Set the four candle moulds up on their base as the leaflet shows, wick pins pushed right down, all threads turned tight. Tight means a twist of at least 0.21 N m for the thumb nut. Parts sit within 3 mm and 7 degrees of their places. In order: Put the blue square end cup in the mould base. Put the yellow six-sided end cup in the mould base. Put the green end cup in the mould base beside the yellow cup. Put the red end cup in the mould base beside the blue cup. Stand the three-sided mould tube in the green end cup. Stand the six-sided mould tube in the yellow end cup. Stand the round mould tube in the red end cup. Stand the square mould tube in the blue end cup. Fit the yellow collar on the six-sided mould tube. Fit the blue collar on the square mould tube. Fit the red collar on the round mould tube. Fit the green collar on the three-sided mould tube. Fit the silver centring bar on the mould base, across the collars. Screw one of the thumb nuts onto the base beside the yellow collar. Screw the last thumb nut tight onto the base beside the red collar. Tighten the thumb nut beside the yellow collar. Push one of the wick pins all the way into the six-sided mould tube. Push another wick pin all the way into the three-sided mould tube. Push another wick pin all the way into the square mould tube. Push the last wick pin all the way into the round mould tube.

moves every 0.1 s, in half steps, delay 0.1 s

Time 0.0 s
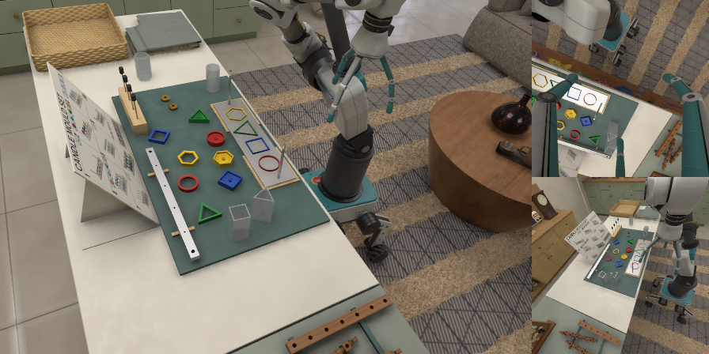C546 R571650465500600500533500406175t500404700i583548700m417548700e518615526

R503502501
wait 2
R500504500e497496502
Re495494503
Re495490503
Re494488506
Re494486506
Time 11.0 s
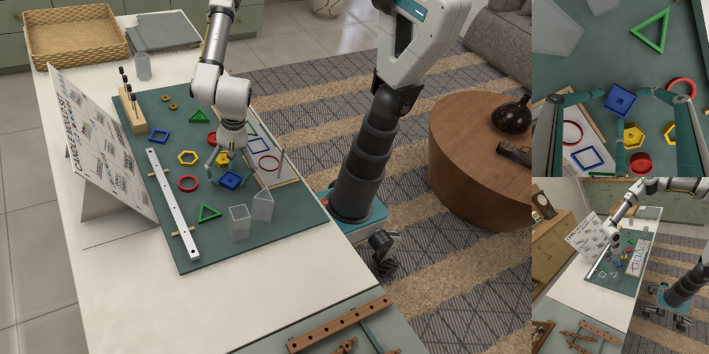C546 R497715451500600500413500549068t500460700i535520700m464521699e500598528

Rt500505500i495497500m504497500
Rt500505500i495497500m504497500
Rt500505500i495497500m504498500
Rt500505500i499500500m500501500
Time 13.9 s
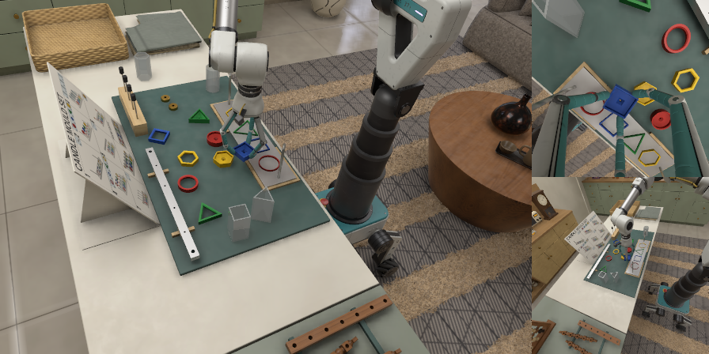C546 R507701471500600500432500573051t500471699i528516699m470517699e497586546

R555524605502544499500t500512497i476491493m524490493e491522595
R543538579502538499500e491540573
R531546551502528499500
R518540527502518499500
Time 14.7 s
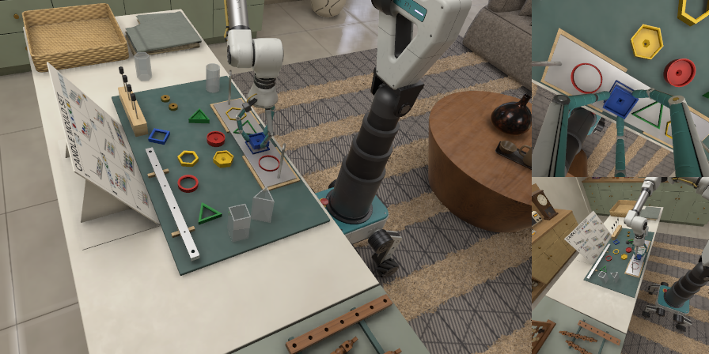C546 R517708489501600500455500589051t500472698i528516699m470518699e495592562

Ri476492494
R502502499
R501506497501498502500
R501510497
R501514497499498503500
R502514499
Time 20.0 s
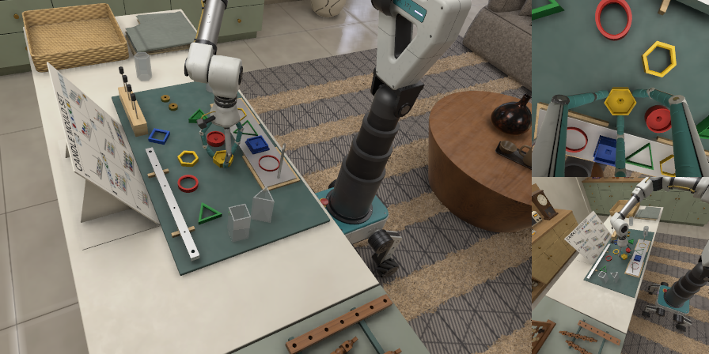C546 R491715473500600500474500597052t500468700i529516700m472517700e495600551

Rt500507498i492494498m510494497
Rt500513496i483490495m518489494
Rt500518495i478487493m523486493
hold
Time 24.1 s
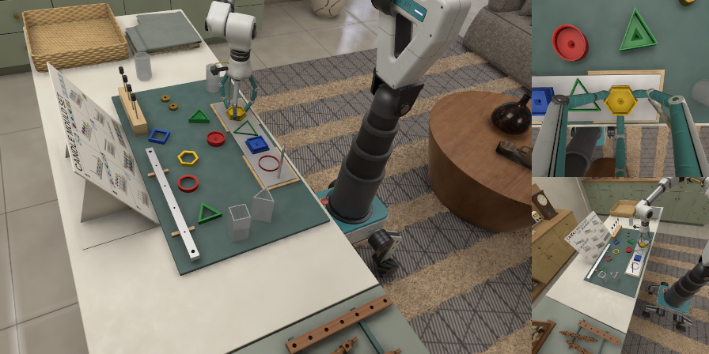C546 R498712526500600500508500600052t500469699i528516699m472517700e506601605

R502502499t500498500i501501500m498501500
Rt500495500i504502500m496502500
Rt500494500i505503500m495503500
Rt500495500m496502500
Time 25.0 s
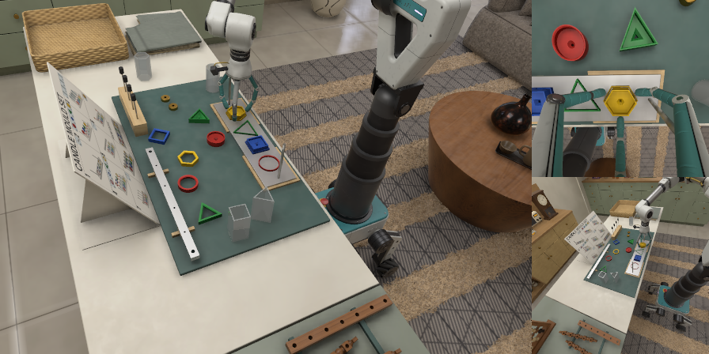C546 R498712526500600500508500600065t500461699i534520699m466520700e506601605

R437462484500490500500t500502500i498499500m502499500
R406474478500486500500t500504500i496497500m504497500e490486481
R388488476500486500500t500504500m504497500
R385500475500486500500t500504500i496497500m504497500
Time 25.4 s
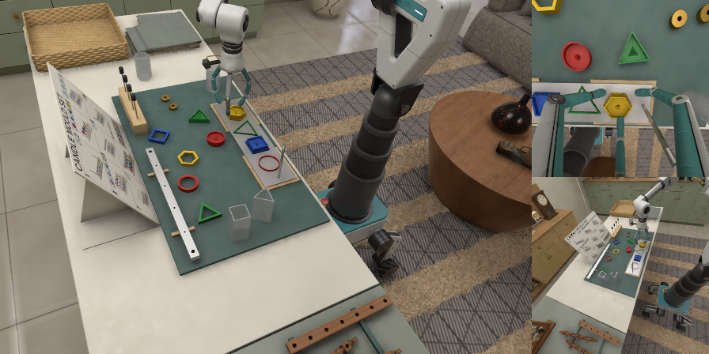C546 R490706525500600500503500600062t500463699i532519699m468519700e506599604

R391510476500486500500t500502500m503498499
R413522481500488500500t500507499i491495498m510495498
R437530484499490503500t500501500i499499500m502499500
R466528492t500506499i492496499m508496499
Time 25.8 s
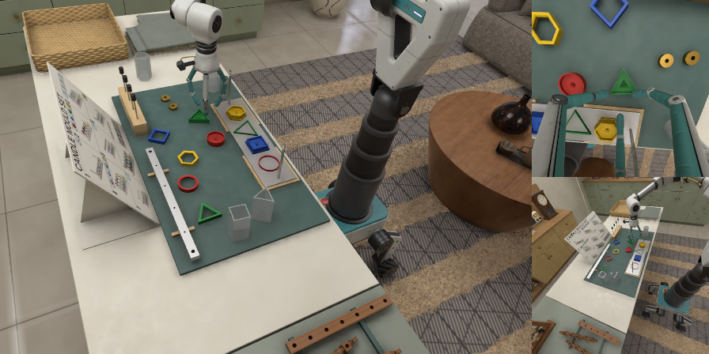C546 R472706521501600500496500600050t500468699i527515699m473515699e502600597

Rt500498501i503502501m496502501
Ri503502501
hold
hold
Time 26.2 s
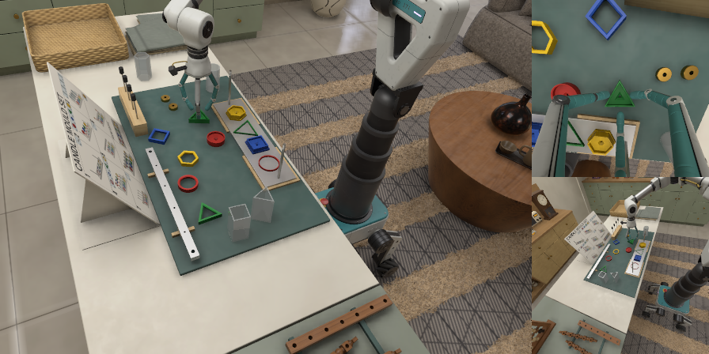C546 R468710520500600500493500600047t500469699i525515699m475515699e501602595

hold
R503512498
R504524495
R504530495
R503530498
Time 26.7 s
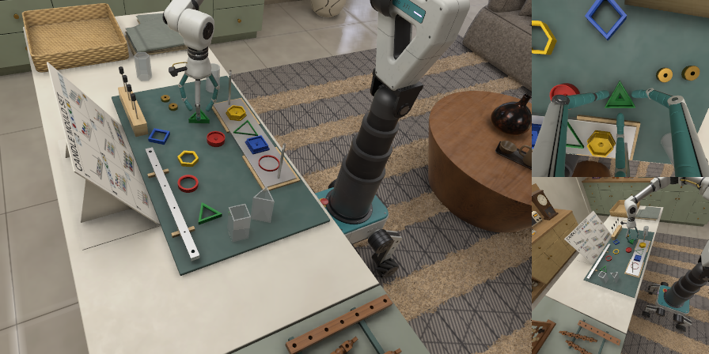C546 R468711520500600500493500600050t500468700i527516700m473516699e501603594

hold
R503512501500498500500
hold
Rt500503500i497498500m502499500
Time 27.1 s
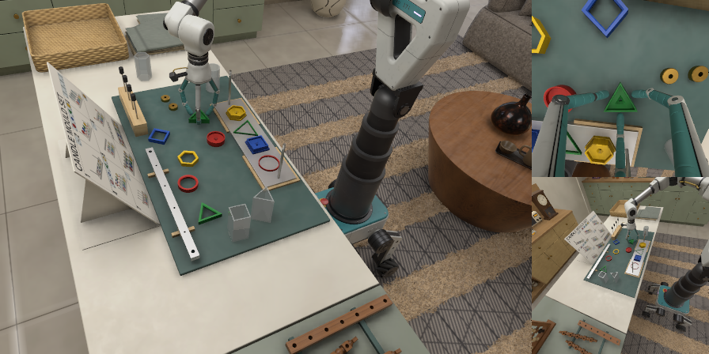C546 R468715520500600500493500600050t500468700i527516700m473516699e501604593

R502500499500500500500t500505500i495497500m504498500
Rt500505500
Rt500505500i495497500m504498500
Rt500505500i495497500m504498500
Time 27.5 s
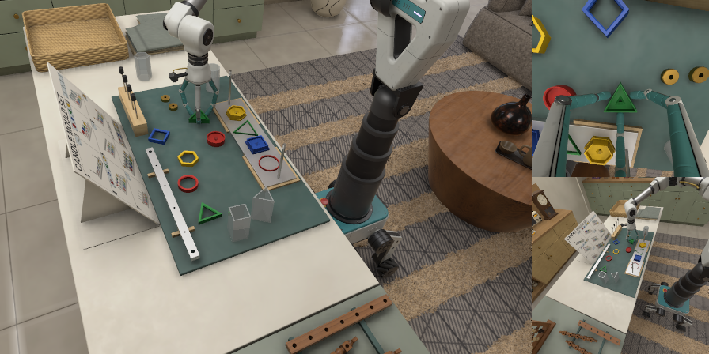C546 R468715520500600500492500600042t500473700i523513700m476514699e501604593

Rt500505500i495497500m504498500
Rt500503499i496498499m503498499
Rt500508497i488493496m511493497
Rt500514495i481489492m519489493
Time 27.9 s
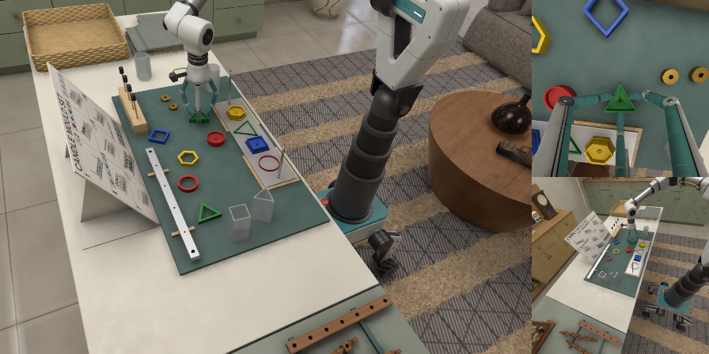C546 R468715520500600500492500600036t500476700i521512700m478513700e501604593

Rt500517495i479487492m522488493
Rt500516495m521488492
hold
hold
R508480497500502500500e503480505
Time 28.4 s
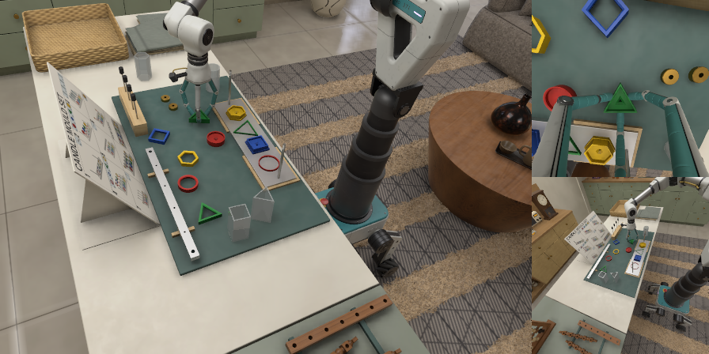C546 R468715520500600500492500600034t500477699i519511699m479512699e501604593

R518458495e506474513
R542438487500504500500e508466516
R569434481500506500500e509466518
R594440472500510500500
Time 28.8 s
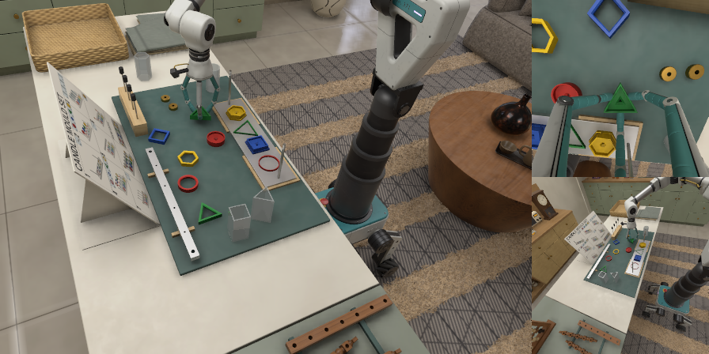C546 R470710519500600499494501600034t500477699i519511699m479512699e501601594

R612454467500510500500
R624472463502510499500
R626486462502510499500
R623506462502510499500
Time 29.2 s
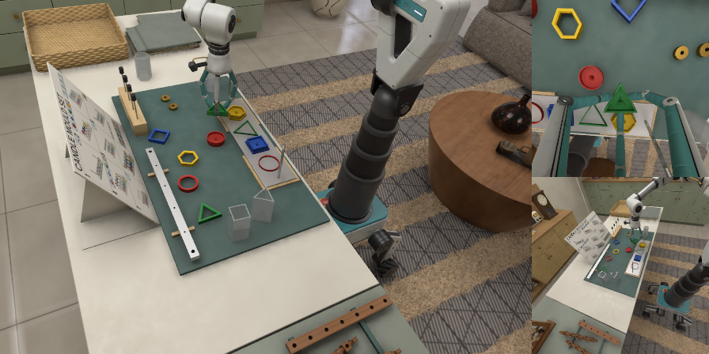C546 R486702514500600499499501600034t500477699i519511699m479512699e502597595

R614524466500510500500e488496467
R589540475500510500500
R560546482
R532538491
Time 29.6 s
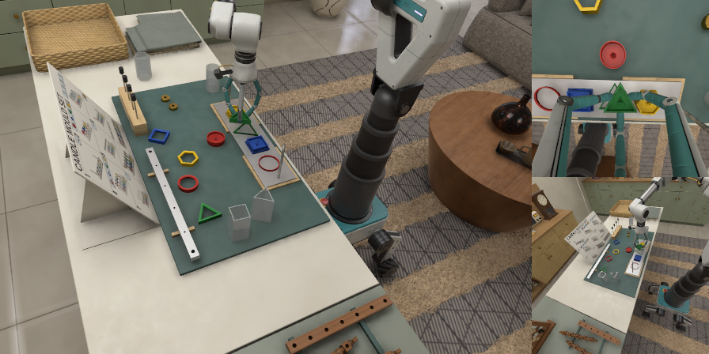C546 R503704508499600500504500600034t500477699i519511699m479512699e500596589

R514522496499502498500
hold
R504504499
hold
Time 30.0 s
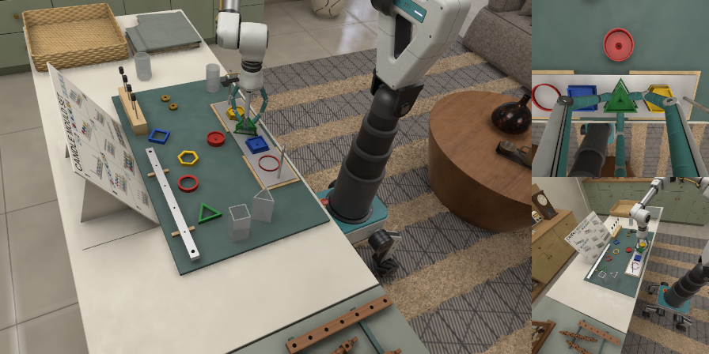C546 R507708507500600500506500600034t500477699i519511699m479512699e499598587

hold
Rt500515496i479488492m522489492
R503504501
R503510501
R503514501501500502500
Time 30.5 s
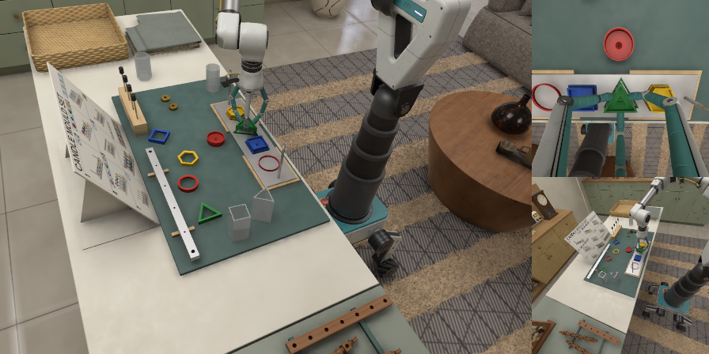C546 R507709507500600499506501600034t500478699i519511699m479513699e499598587

R502516499
R502516499
R502516499
hold
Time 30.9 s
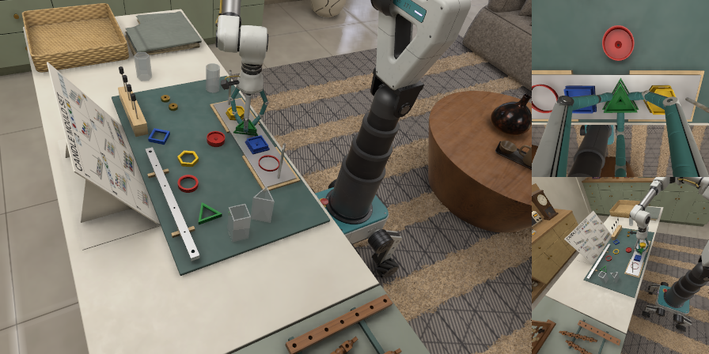C546 R507711508500600500506500600034t500478699i519511699m479513699e498599586

hold
hold
hold
Rt500507499i489494497m511494497
Rt500501500i500500501m500500501
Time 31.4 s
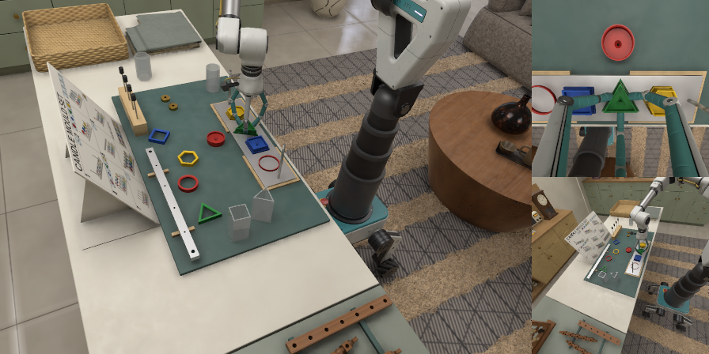C546 R507712508500600500506500600033t500478699i520511699m479513699e498600586

Rt500499500i501501500m499501500
Rt500499500i501501500m499501500
Rt500498499i501501499m499501499
Rt500498500i502501500m498501500
Rt500494500i506503500m495503500
Rt500494501m496502500
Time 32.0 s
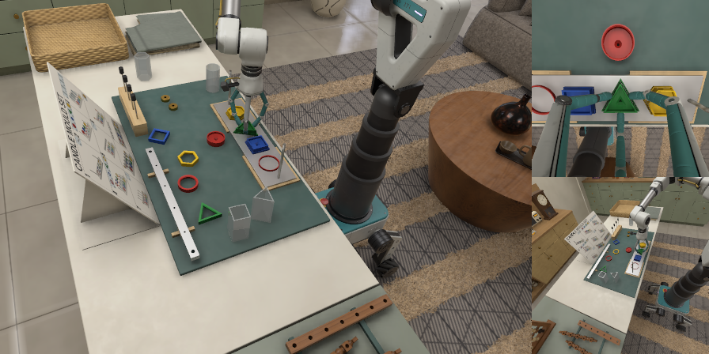C546 R507712508500600500506500600040t500474699i522513699m477514699e498600586

Rm497501500
hold
R502490499500498500500t500495500i505503500m496502500
R502468499500496500500t500491500i508504500m492504500
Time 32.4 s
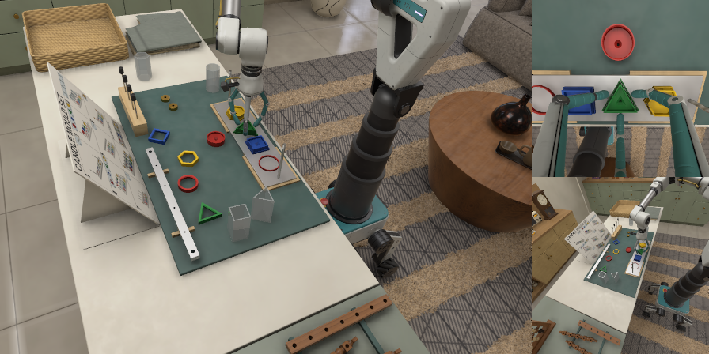C546 R507712508500600500506500600050t500468700i527516700m473516699e498600586

R494450494500488500500i507504500
R481440486500474500500
R467446479500464500500
R455458472500456500500e498478494
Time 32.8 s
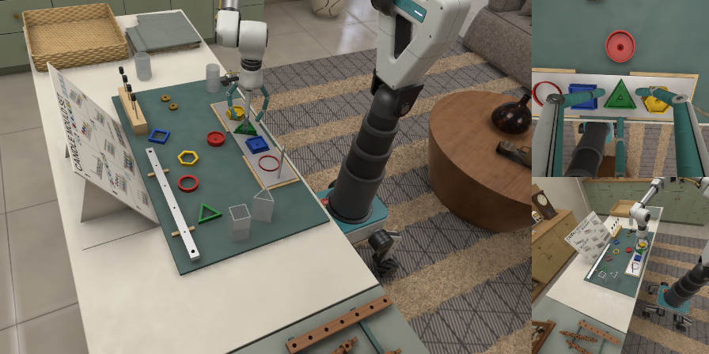C546 R506706507500600500500500600067t500460700i535520700m465520699e499597587

R449472469500454500500e496484483
R444484465500452500500
R441496465500452500500
R441506465500452500500
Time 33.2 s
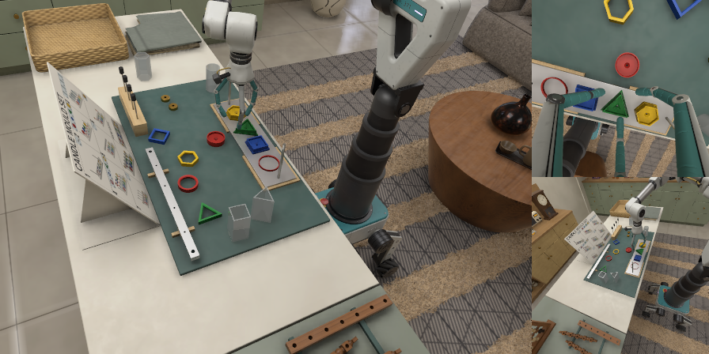C546 R498700503500600500476500597068t500460699i535520700m465520699e498595584

R442516466501454502500
R447528468499454503500
R456540474499456503500
R468550480498462501500
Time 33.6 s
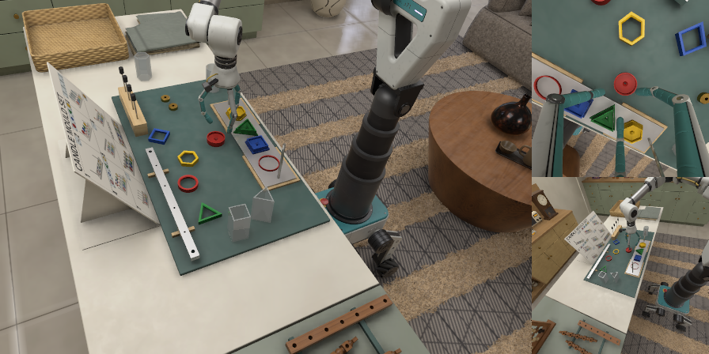C546 R488702497500600500452500588068t500460700i535520700m465520699e497597579

R480548487500474500500
hold
R498516497
R502506499
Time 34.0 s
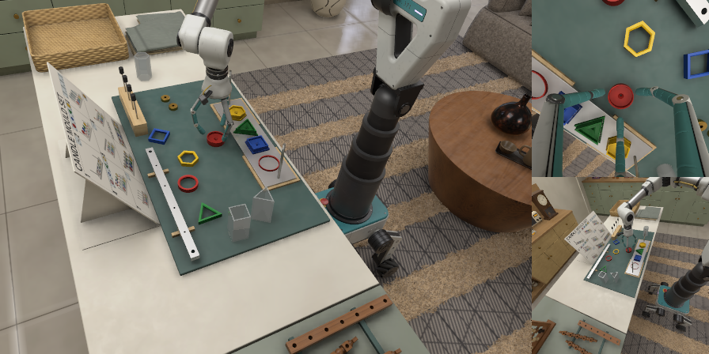C546 R484709495501600500438500578068t500460700i535520700m465520699e496602575

R503504501498498501500
hold
hold
hold
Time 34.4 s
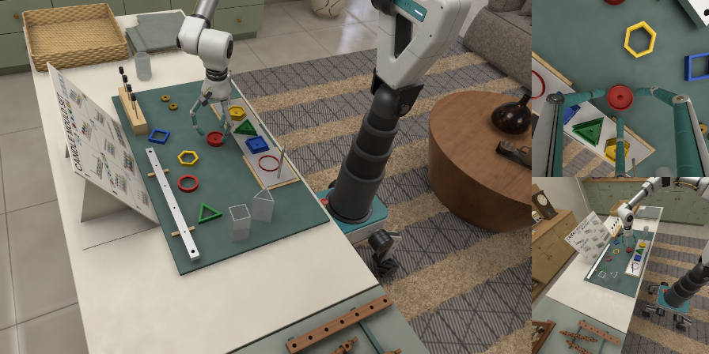C546 R483710495500600500437500577068t500460700i535520700m465520699e496602575

R503512498
R503522498
R503530498
R502528499501500502500e498506494
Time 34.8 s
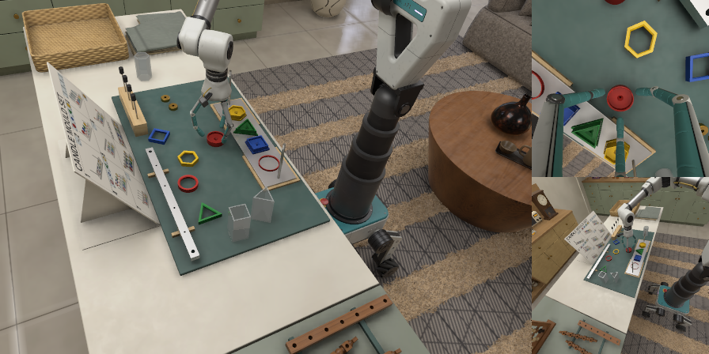C546 R484711495500600499436501577068t500460700i535520700m465520699e496603575

R502520499e499500496
hold
hold
Rt500503500i497499500m502499500
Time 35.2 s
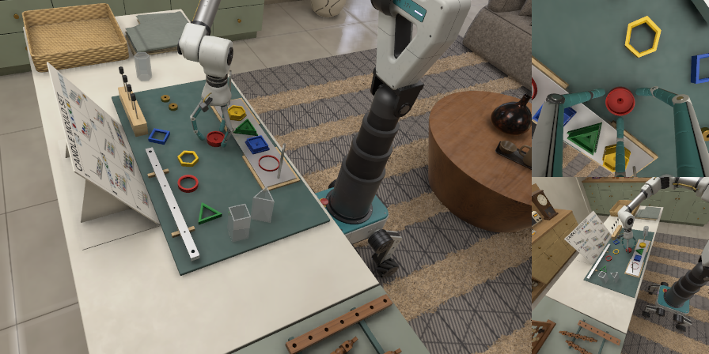C546 R483714495500600500436500577068t500460700i535520700m465520699e496604574

Rt500505500i495498500m504498500
Rt500505500i495497500
Rt500505500i496497500m504498500
Rt500505500i496497500m504498500
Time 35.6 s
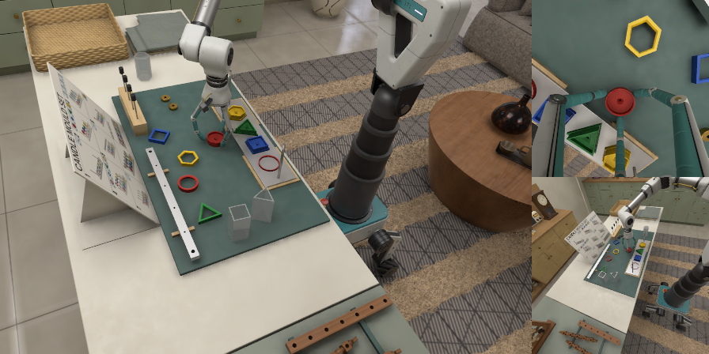C546 R483715495500600500436500577060t500464700i531518700m468518699e496604573

Rt500505500i495497500m504498500
Rt500501500i499500500m500500501
Rt500506499i492495498m508495499
Rt500512497i484490495m516490496
Rt500517495i478487493m523487493
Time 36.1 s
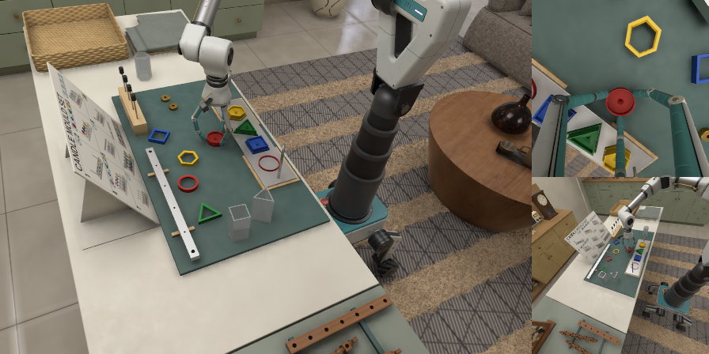C546 R484715495500600500436500577054t500468700i528517700m470517700e496604573

Rm522488493
hold
hold
R506476498
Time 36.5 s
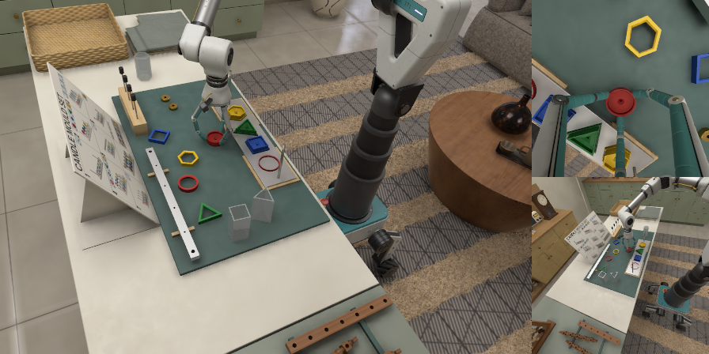C546 R483715495500600500436500577051t500470698i528516699m471517699e496604573

R511448495500498500500
R526418485500496500500
R547400476500494500500
R568396462500492500500
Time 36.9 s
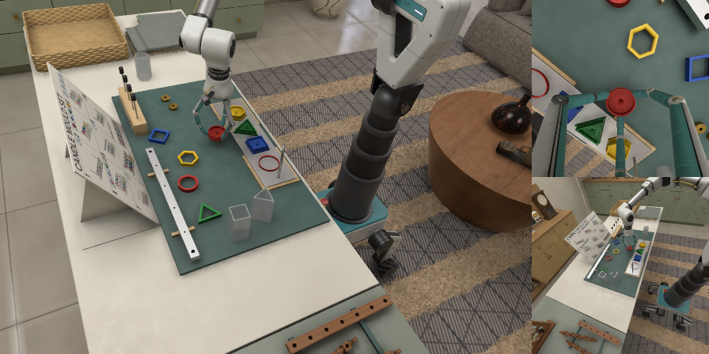C546 R485707494500600500436500576051t500470698i528516699m471517699e496601575

R585400454502490499500
R599412447502490499500e503444457
R609422440502490499500e504442447
R616434436500490500500e504450437
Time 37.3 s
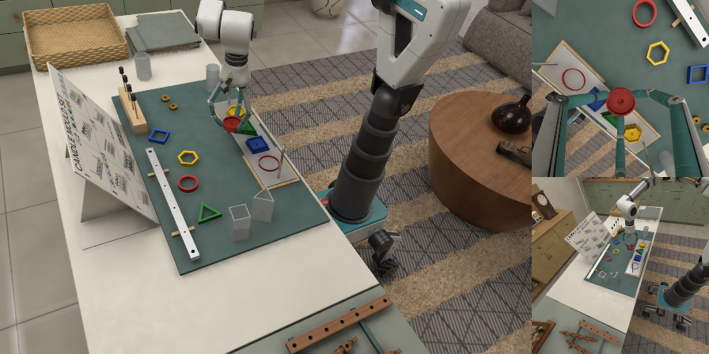C546 R498691486500600500432500573051t500470698i528516699m471517699e496592571

R620444435500488500500e505456432
R623456433500486500500
R620476435500486500500i478489494
R592528451
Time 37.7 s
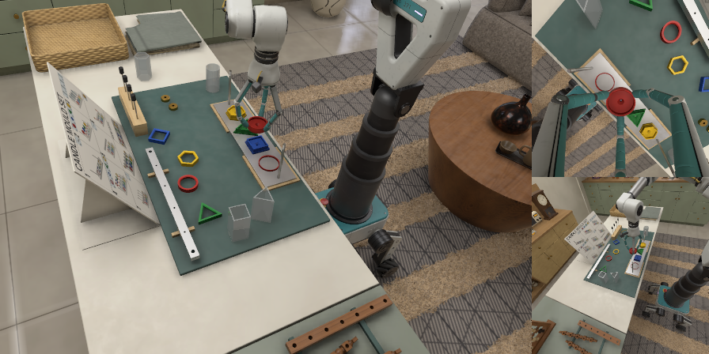C546 R517682475499600500427500568051t500470698i528516699m471517699e497585559

R557578470500492500500
R527616487
R510630493e491566475
R504618499e494560480
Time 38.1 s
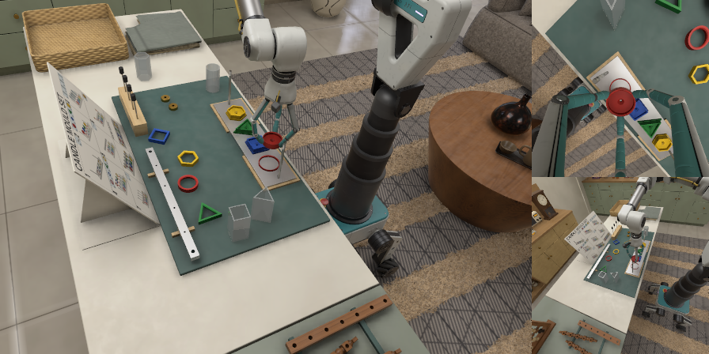C546 R526693470499600500424499565051t500470698i527516699m471517699e497589548

R504598499e496548486
R503562501e499530491
hold
R502514499500500500500
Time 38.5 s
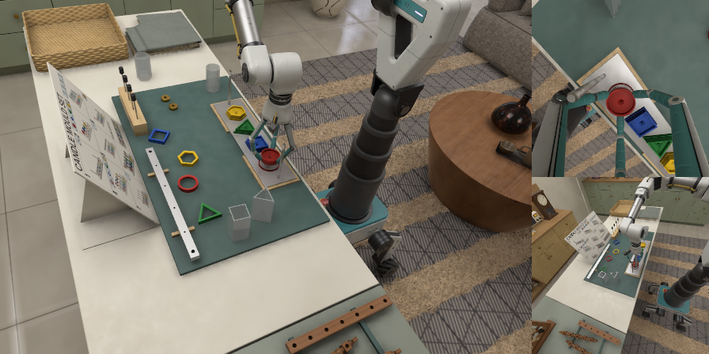C546 R526707470500600500424500565051t500470698i527516699m471517699e496598544

hold
Rt500514497i478488493m522488493
hold
hold
R503504498
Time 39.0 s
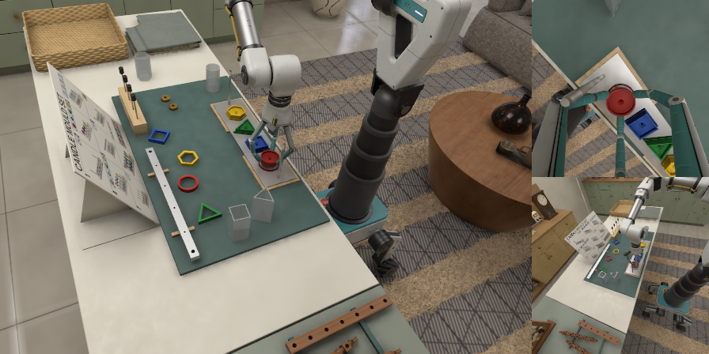C546 R526708470500600500424500565051t500470698i527516699m471517699e496599544

R503510498
R502514499498500501500
R502516499
R503516501
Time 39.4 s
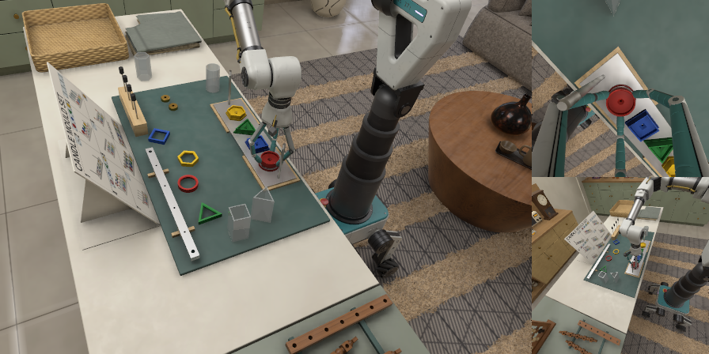C546 R526710470500600500424500565051t500470698i527516699m471517699e496599544

R503514501
R502512499
hold
hold
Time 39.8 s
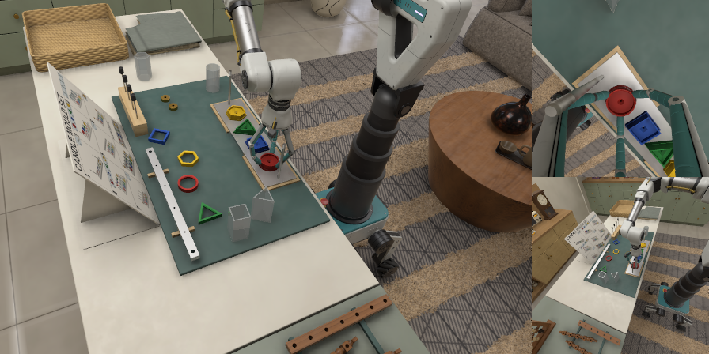C546 R526712470499600499424500565051t500470698i527516699m471517699e496600544

hold
Rt500510498i483491495m517492495
Rt500503500i494497499m506497499
Rt500499500i501500500m499500500
Rt500499500i501501500m499501500
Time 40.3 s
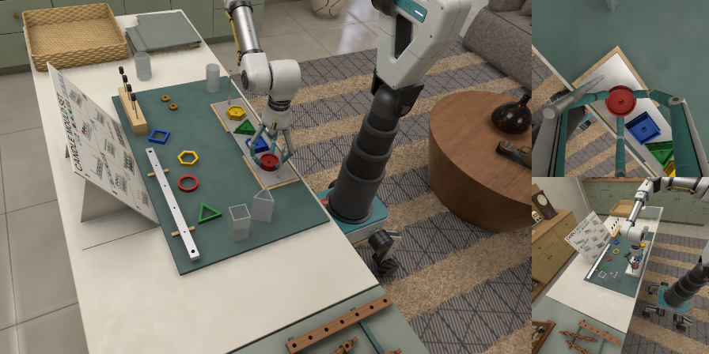C546 R526712470499600499424500565052t500469699i527516699m471517699e496601544

Rt500499500i501501500m499501500
Rt500498500i502501500m498501500
Rt500494500i505503500m495503500
Rt500492500i506503500m495503500
Rm497502500
hold
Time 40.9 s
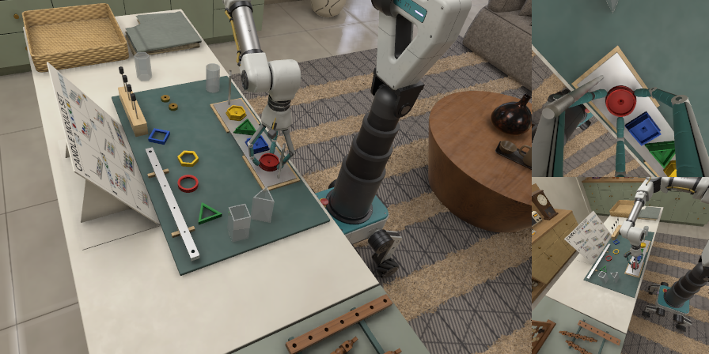C546 R526712470499600499424500565065t500462699i533520699m465520699e496601544

R503496498
R503478498
R502452499
R503420501
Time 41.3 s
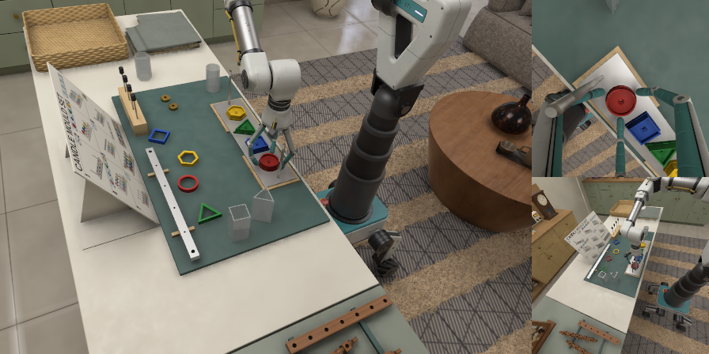C546 R526711470499600499424500565069t500459699i535521699m465521699e496600544

R503396501t500502500i498498500m502499500
R503378501t500508500i493496500m507496500e507426532
R502370499502502499500t500511500i490494500m510494500e510424527
R503370491502510499500t500501500i498499500m501499500e513424520
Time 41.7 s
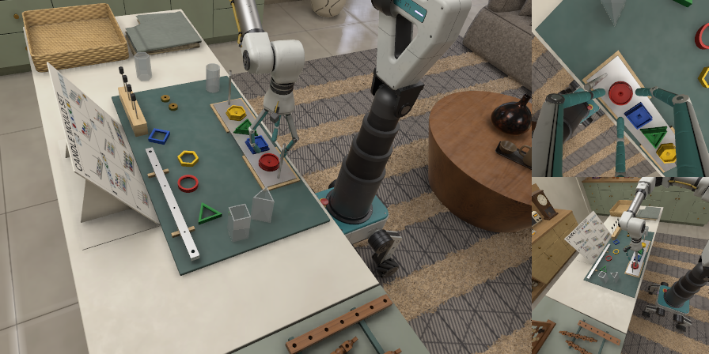C546 R526697470499600499424500565063t500462699i533519699m467520699e496592547

R501378480502522499500t500505500i492496499m507496499
R500400460500534500500t500502500i498499500m501499500
R496424443500540500500i497498500m503498500
R496448428500544500500t500503500i496498500m503498500
